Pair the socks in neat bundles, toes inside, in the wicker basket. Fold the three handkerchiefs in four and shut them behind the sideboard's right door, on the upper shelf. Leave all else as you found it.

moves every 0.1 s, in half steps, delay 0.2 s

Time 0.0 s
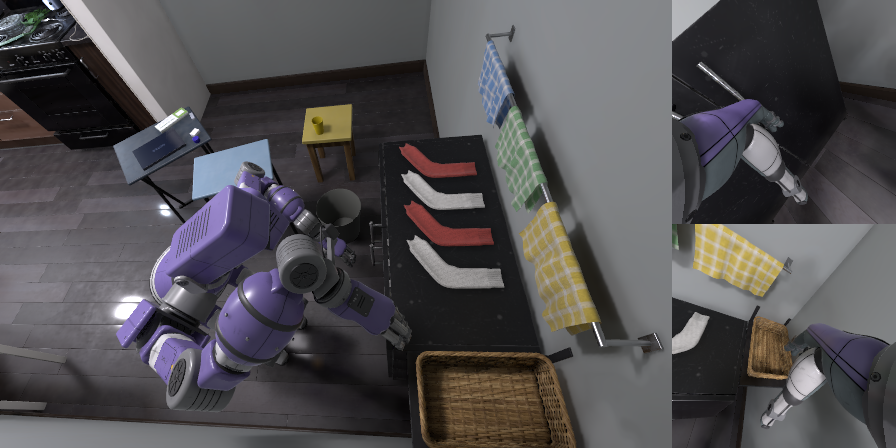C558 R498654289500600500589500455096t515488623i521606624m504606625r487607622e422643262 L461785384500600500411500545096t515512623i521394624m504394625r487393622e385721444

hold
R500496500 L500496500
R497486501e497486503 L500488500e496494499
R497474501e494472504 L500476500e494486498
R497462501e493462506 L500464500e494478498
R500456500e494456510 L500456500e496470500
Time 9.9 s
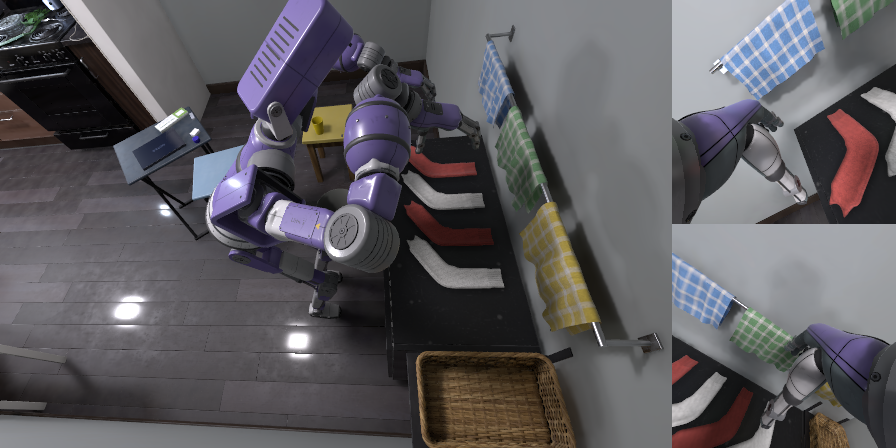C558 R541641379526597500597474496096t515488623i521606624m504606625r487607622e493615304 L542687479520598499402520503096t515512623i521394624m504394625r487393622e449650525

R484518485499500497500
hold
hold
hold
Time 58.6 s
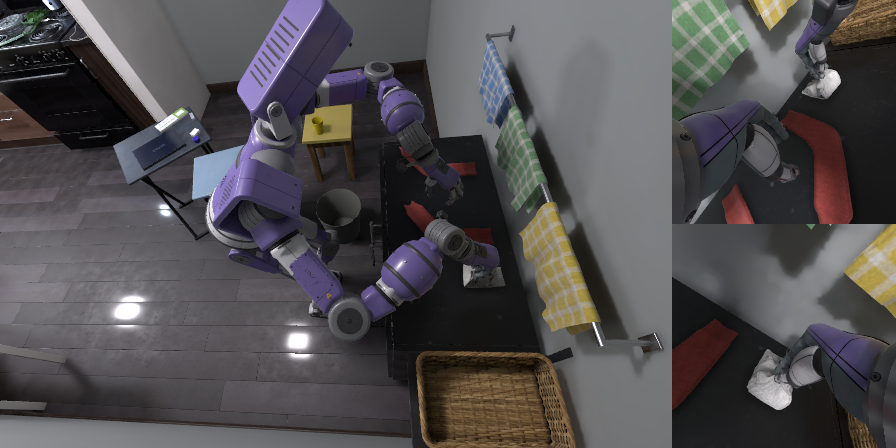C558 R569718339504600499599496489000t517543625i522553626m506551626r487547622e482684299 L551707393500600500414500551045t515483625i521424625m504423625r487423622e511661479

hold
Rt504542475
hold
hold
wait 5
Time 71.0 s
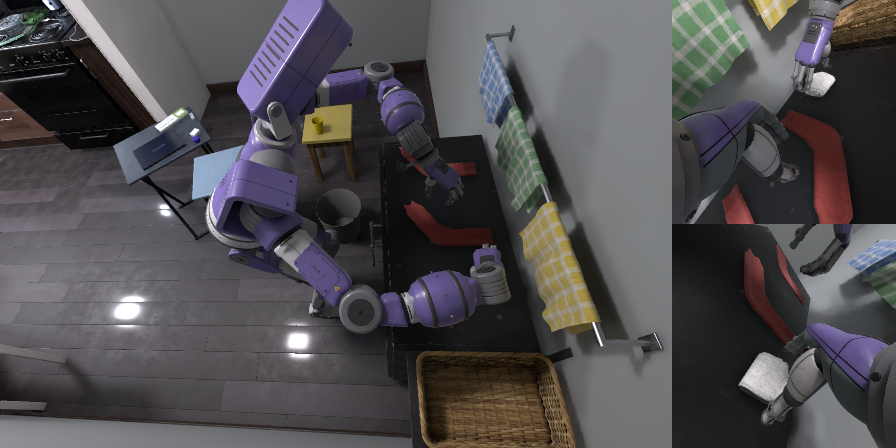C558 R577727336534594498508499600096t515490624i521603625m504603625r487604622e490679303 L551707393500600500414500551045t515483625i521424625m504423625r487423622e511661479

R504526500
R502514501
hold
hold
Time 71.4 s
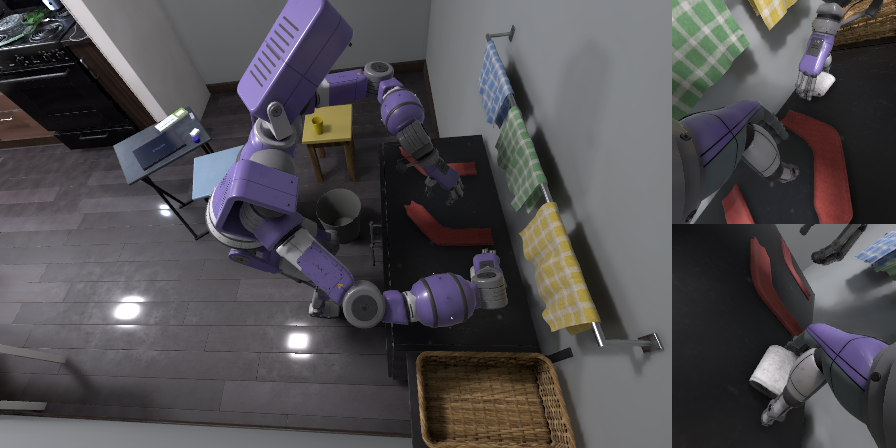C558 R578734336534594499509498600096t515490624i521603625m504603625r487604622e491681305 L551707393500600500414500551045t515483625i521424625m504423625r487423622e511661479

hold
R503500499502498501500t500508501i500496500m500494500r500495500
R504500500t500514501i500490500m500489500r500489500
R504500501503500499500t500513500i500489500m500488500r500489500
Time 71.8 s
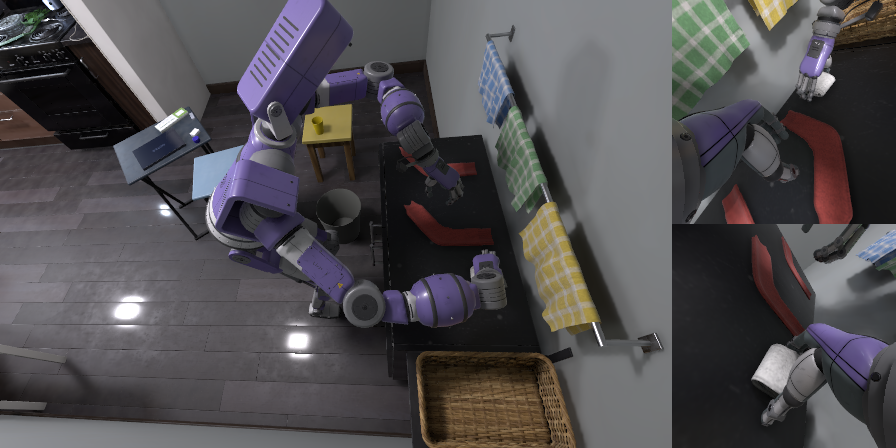C558 R578734336534594499508498600094t515492624i521601626m504601625r487602622e491681306 L551707393500600500414500551045t515483625i521424625m504423625r487423622e511661479

R502500501503500499500t500510500i500489500m500488500r500489500
R500502500504498500500t500511500i500488500m500488500r500489500
R502500501t500514500i500489500m500488500r500489500
R502502501t500512500i500489500m500488500r500488500
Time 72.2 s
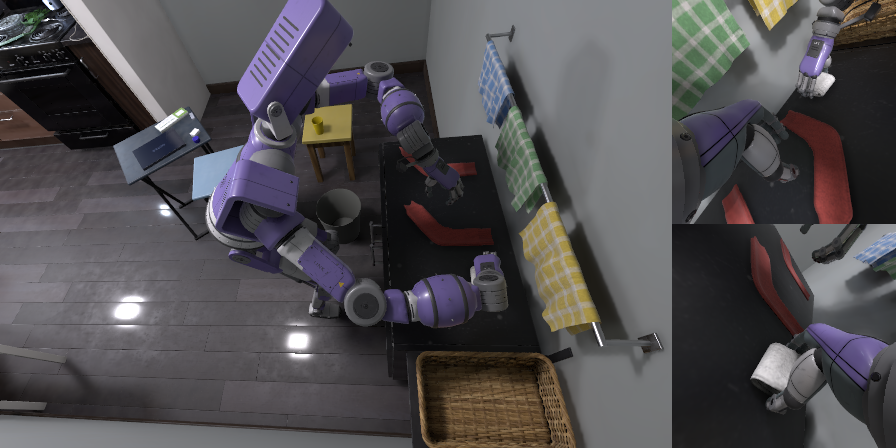C558 R579734336535594502507496600062t515508625i521586626m504585625r487587622e491681306 L551707393500600500414500551045t515483625i521424625m504423625r487423622e511661479

Rt501509500i500495500m500495500r500490500
Rt501502500i500495500m500495500r500495500
Rt501503500i500496500r500497500
Ri500497500m500499500r500495500
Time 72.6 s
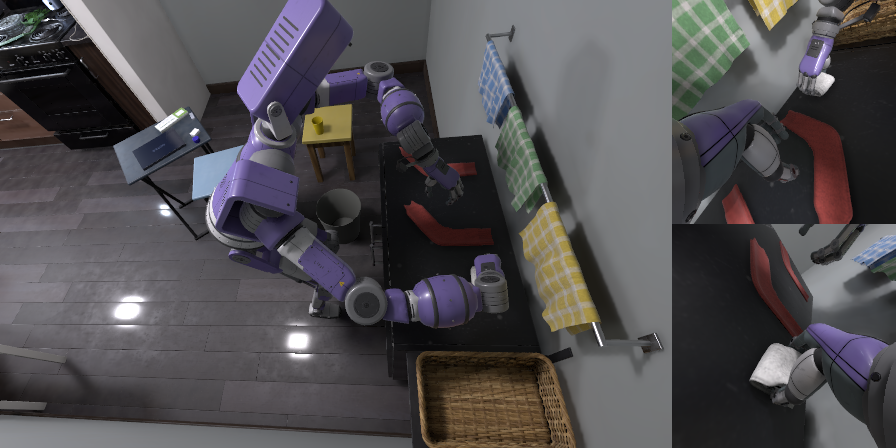C558 R579734336535594502507495600042t514518625i521576626m504575625r487574622e492681307 L551707393500600500414500551045t515483625i521424625m504423625r487423622e511661479

Rt501508499i500495499m500498499r500494500
Rt502513498i500493499m500496499r500495500
Ri500493499m500495499r500497500
Rt501506499r500497500
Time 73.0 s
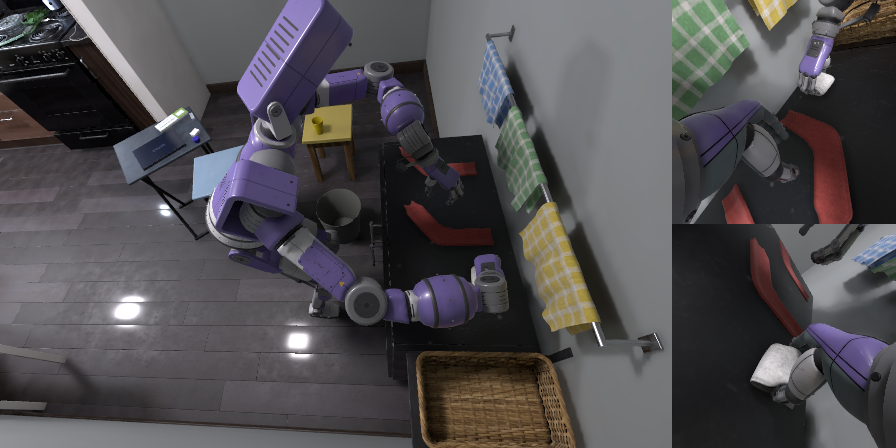C558 R579734336535594502507495600031t515525624i521570625m504571625r487568622e492681307 L551707393500600500414500551045t515483625i521424625m504423625r487423622e511661479

Rt500501500m500497500r500496500
Rt500498500i500499500
Rr500497500
Rt500498501
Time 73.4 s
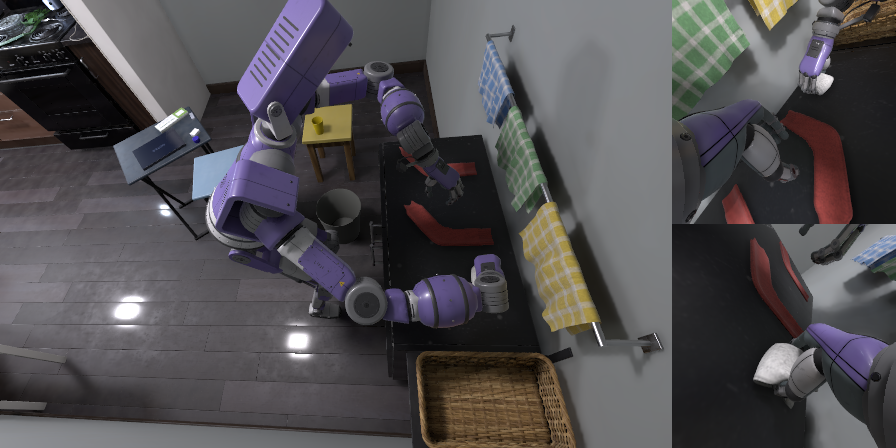C558 R579734336535594502507495600024t515528623i521567625m504567625r487564622e492681307 L551707393500600500414500551045t515483625i521424625m504423625r487423622e511661479

hold
Rt500499501i500500501m500500501
Rr500499500
Rm500499500
Rt500501500i500499500m500498500r500498500
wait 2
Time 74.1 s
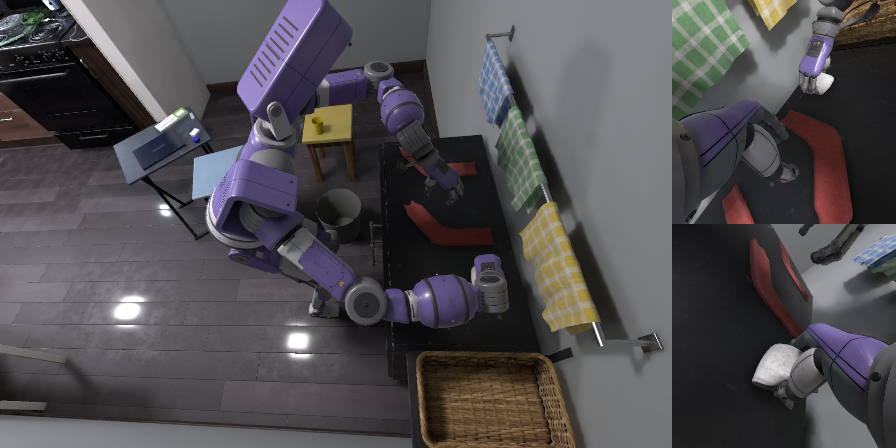C558 R579734336535594502507495600025t515527624i521567626m504566625r487561622e492681307 L551707393500600500414500551045t515483625i521424625m504423625r487423622e511661479

R498496499i500498500m500499500
R498490499r500499500
R496482499m500499500
R494476500t500501500m500499500
R493476502m500499500r500499500
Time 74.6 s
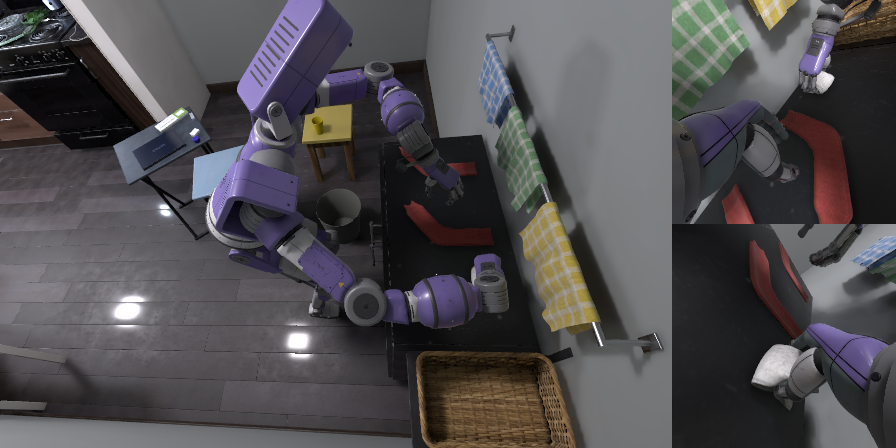C558 R578732336535594502507495600023t515527624i521565626m504565625r487560622e491680305 L551707393500600500414500551045t515483625i521424625m504423625r487423622e511661479

R494478500t500502500i500499500m500499500
R494480500
R496484500m500499500r500499500
Ri500499500
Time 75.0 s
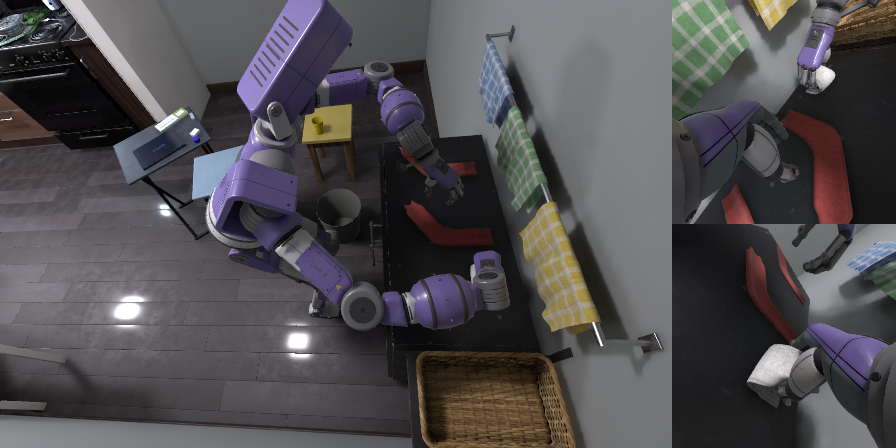C558 R577727336535594502507495600021t515528624i521565626m504564625r487559622e490679303 L551707393500600500414500551045t515483625i521424625m504423625r487423622e511661479

R500498500t500501500m500499500
Ri500498500m500499500r500499500
Rt500502500
Rm500499500
Rm500498500r500499500
Rt500502500i500499500
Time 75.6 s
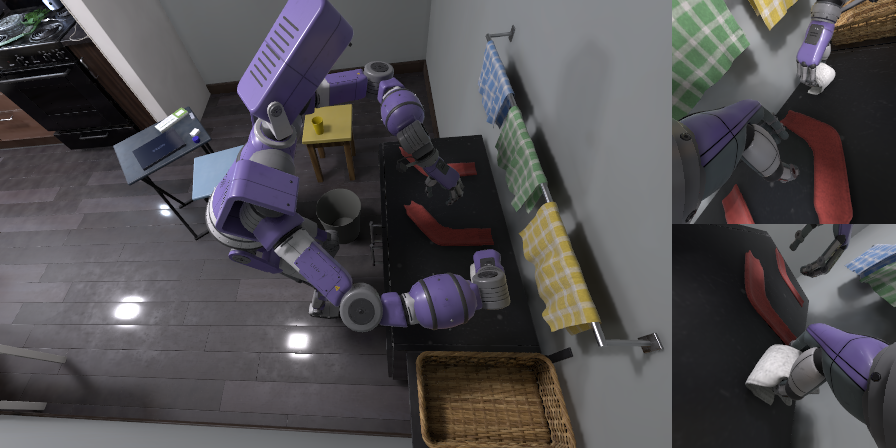C558 R577726336535594502507495600018t515529625i521563626m504562626r487557622e489679302 L551707393500600500414500551045t515483625i521424625m504423625r487423622e511661479

R493490502r500499500
R483476504500504500500i500498499r500499500
R473460504500508500500t500502499m500498499r500498500
R463448501502508501500
R460442497502510501500i500499500m500499500e462474455
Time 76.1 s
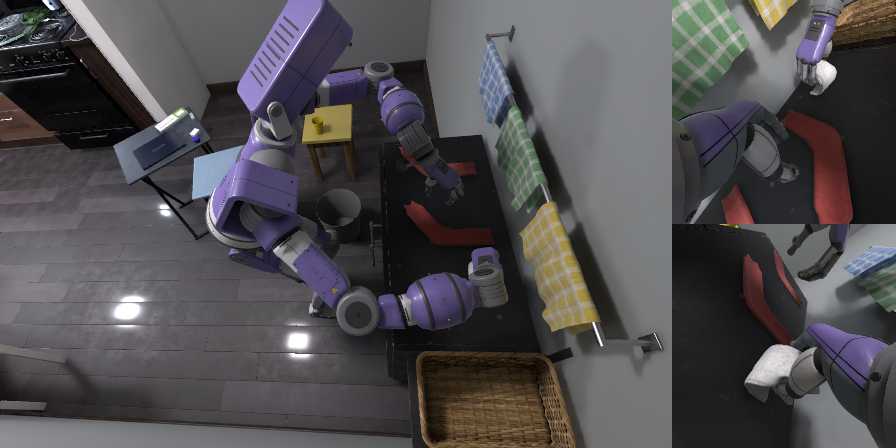C558 R573721337535594501510495599016t516531625i521561625m504561625r487556622e486678298 L551707393500600500414500551045t515483625i521424625m504423625r487423622e511661479

R462444492500510500500
R470450484500510500500
R475452475500512500500
R478454468500514500500
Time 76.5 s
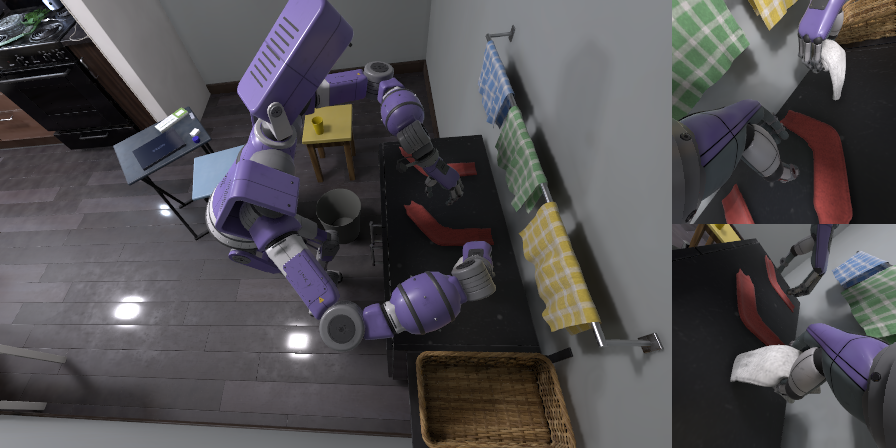C558 R565708334535594498519495598015t516531624i521561625m504560625r487555622e478672290 L551707393500600500414500551045t515483625i521424625m504423625r487423622e511662479

R477454459497516501500
R476456452497516501500
R473458447497516501500
R472464444497516501500
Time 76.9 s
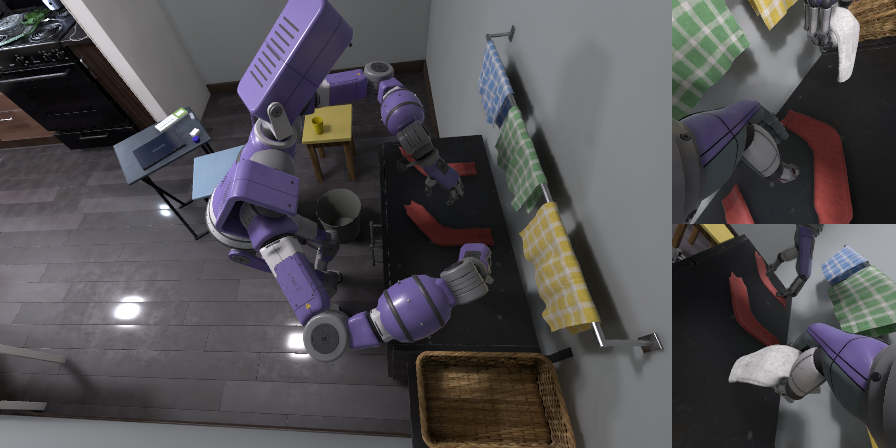C558 R561699326535593493529497596014t516531624i521561625m504560625r487555622e471667284 L551707393500600500414500551045t515483625i521424625m504423625r487423622e511662479

R471470442496516499500
R473480442496514499500
R475490443496514500500
R479498443496512500500
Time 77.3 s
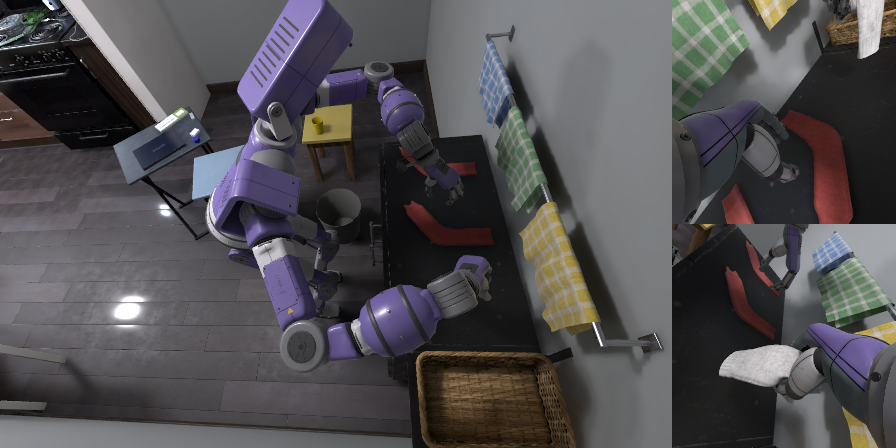C558 R555692313534593487540499592014t516531624i521561625m504560625r487555622e462661278 L551707393500600500414500551045t515483625i521424625m504423625r487423622e511662479

R483498440496510500500
R488500437496508500500
R494500433494508500500
R497500430494508500500
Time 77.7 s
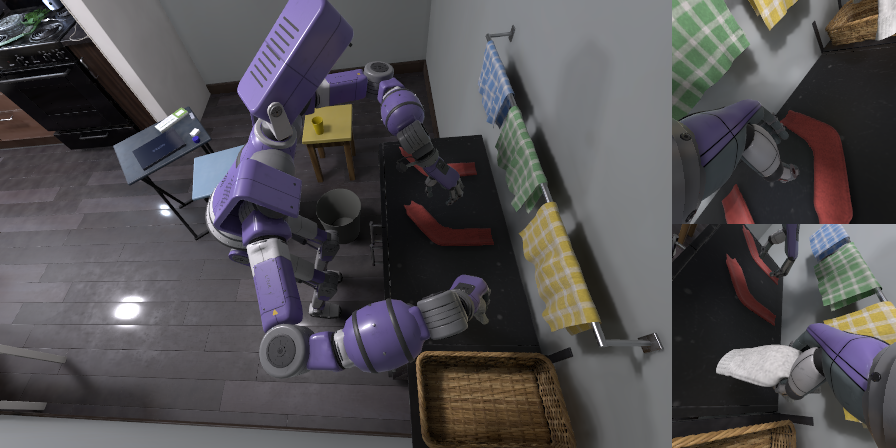C558 R551692300533593481547502588014t516531624i521561625m504560625r487555622e455656276 L551707393500600500414500551045t515483625i521424625m504423625r487423622e511662479

R500500429496506500500
R501500430494508500500
R503500431494508500500
R505500433494508500500
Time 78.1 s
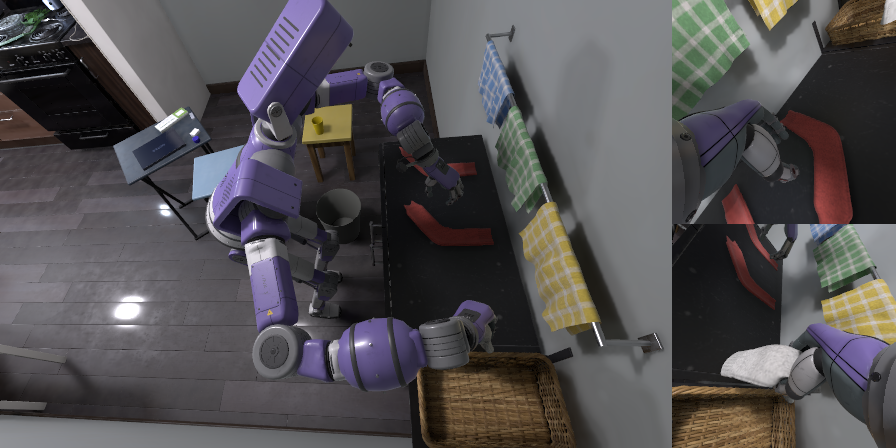C558 R551692284532592475552505585014t516531624i521561625m504560625r487555622e454655275 L551707393500600500414500551045t515483625i521424625m504423625r487423622e511662479

R508502436494506500500e512498502
R509508439
R511514440496502500500
R514526441494500500500
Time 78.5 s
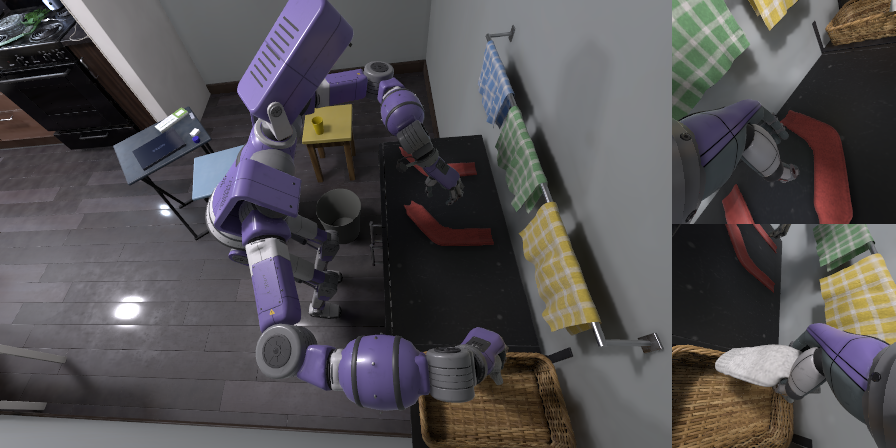C558 R553692270531591471555508583014t516531624i521561625m504560625r487555622e457656276 L551707393500600500414500551045t515483625i521424625m504423625r487423622e511661479

R519530441494500500500
R517530451496500500500
R515526461496502500500
R509516476
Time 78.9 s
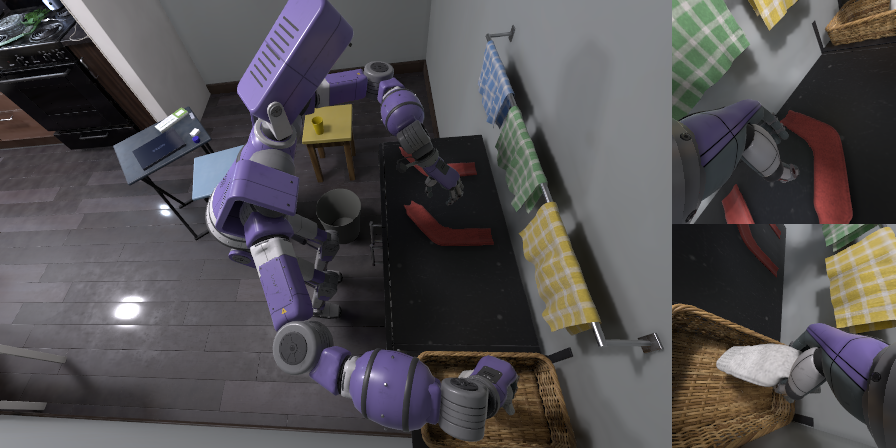C558 R557699257531590468555510583014t516531624i521561625m504560625r487555622e465659279 L551707393500600500414500551045t515483625i521424625m504423625r487423622e511661479

R504506491
R501500498498500499500
hold
hold
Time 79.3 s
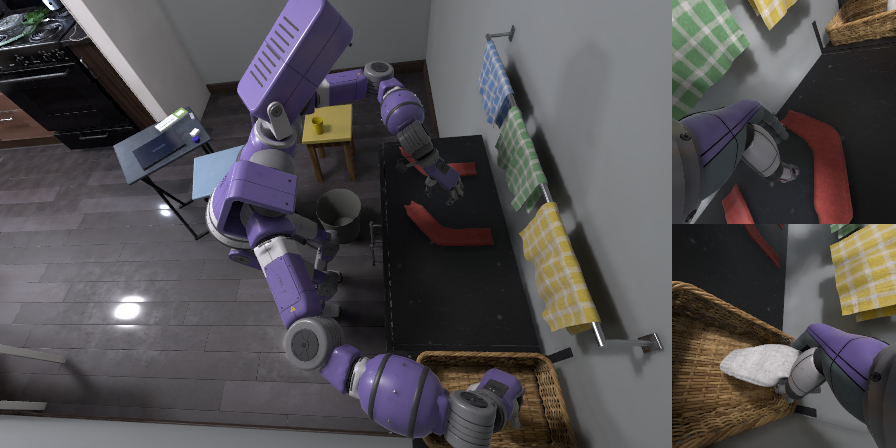C558 R558701254531589467556512582014t516531624i521561625m504560625r487555622e468660280 L551707393500600500414500551045t515483625i521424625m504423625r487423622e511661479

hold
hold
hold
hold
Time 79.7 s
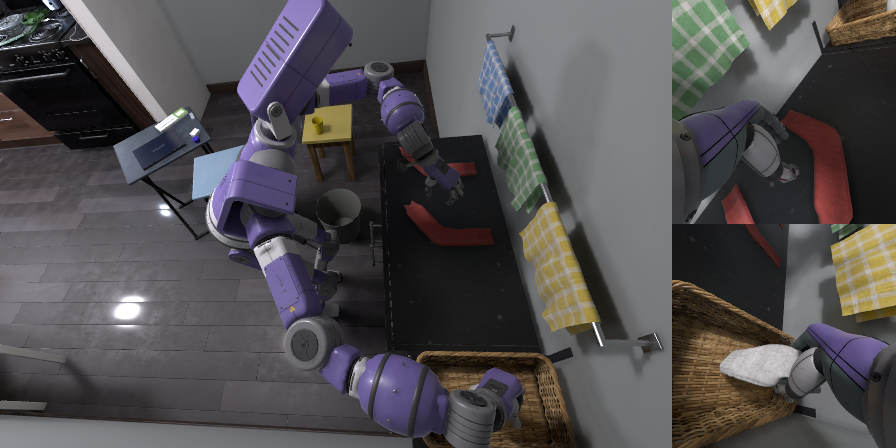C558 R558701254531589466556512582014t516531624i521561625m504560625r487555622e467660280 L551707393500600500414500551045t515483625i521424625m504423625r487423622e511661479

hold
hold
hold
hold
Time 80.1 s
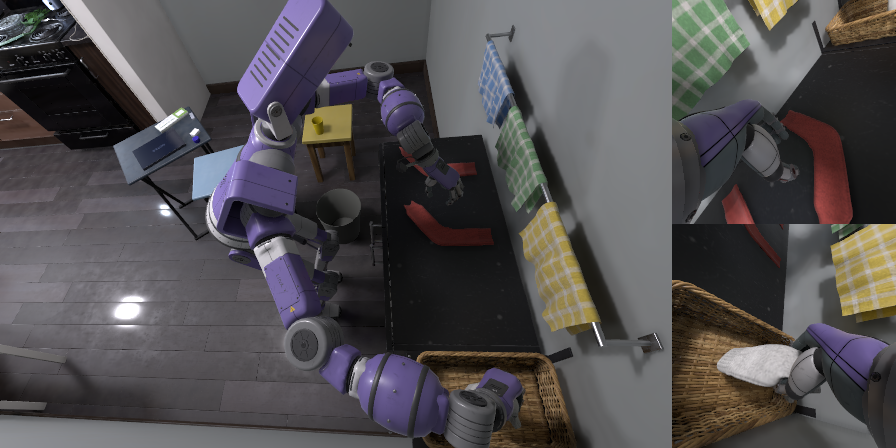C558 R558701254531589466556512582014t516531624i521561625m504560625r487555622e467660280 L551707393500600500414500551045t515483625i521424625m504423625r487423622e511661479

hold
hold
hold
hold
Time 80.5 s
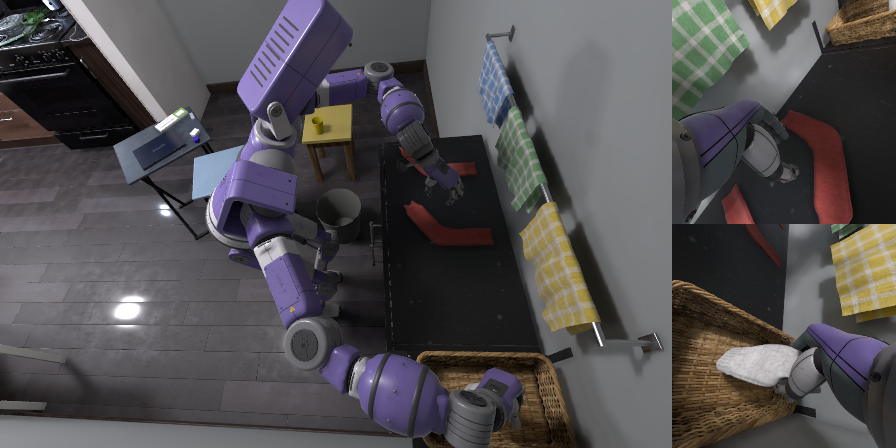C558 R558701254531589466556512582014t516531624i521561625m504560625r487555622e467660280 L551707393500600500414500551045t515483625i521424625m504423625r487423622e511661479

hold
hold
hold
hold
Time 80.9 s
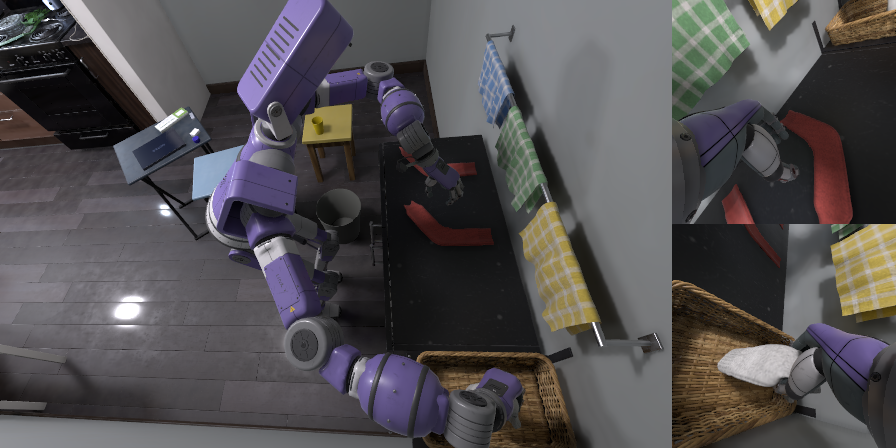C558 R558701254531589466556512582014t516531624i521561625m504560625r487555622e467660280 L551707393500600500414500551045t515483625i521424625m504423625r487423622e511661479

R508504495
R519508490
R523514490498500499500
R523518490
R516522491497500501500
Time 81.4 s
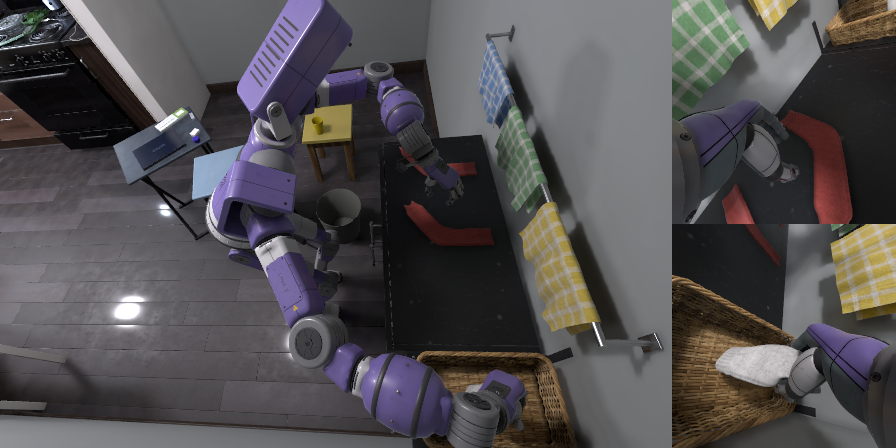C558 R561702253531589466556512582014t516531624i521561625m504560625r487555622e472660283 L551707393500600500414500551045t515483625i521424625m504423625r487423622e511661479

R508524497497500501500
R499528502
R492530503
R487526506
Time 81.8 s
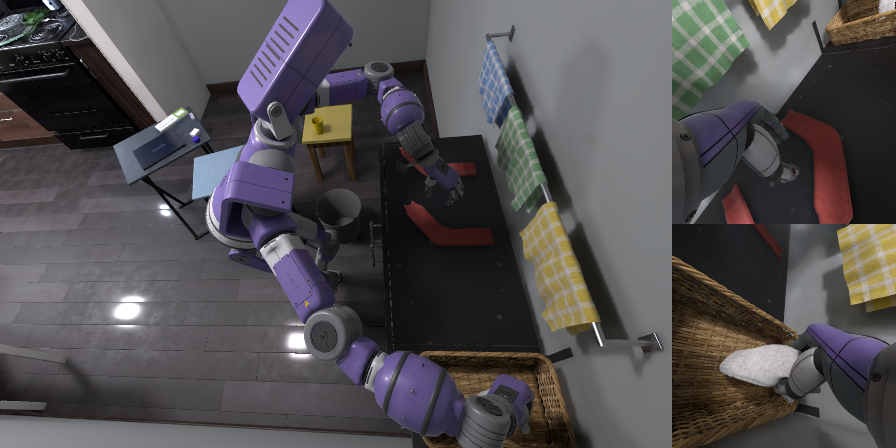C558 R563708252531589465555513582014t516531624i521561625m504560625r487555622e476662285 L551707393500600500414500551045t515483625i521424625m504423625r487423622e511661479

R482522508
R478518513503500499500
R475514516
R474514518502500501500
